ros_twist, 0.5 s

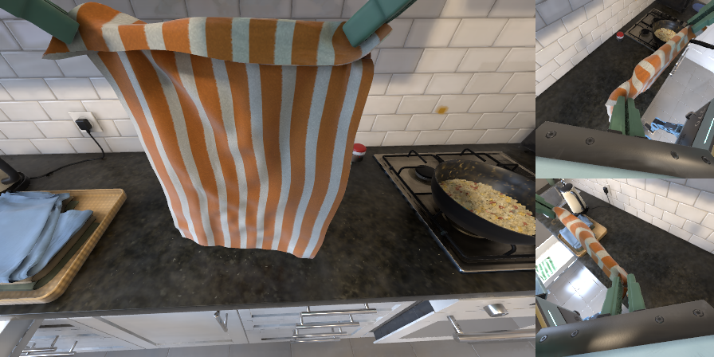R 361 -84 1394, 41 57 -71, 81 -59 -1, 10. L 366 186 1396, 40 -58 -71, -87 -49 -9, 3. Base. Head 0 42. Camera 145 0 1409, 74 0 -67, 0 -100 0

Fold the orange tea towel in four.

right_twist: {linear: {x: -0.037, y: -0.001, z: -0.055}, angular: {x: 0.00, y: 0.00, z: 0.00}}
right_gripper: {position: 0.005}
left_twist: {linear: {x: -0.038, y: 0.001, z: -0.057}, angular: {x: 0.00, y: 0.01, z: 0.00}}
left_gripper: {position: 0.000}
cmd_vel: {linear: {x: 0.000, y: 0.000}, angular: {z: 0.000}}
head: {pan: 0.00, tilt: 0.00}
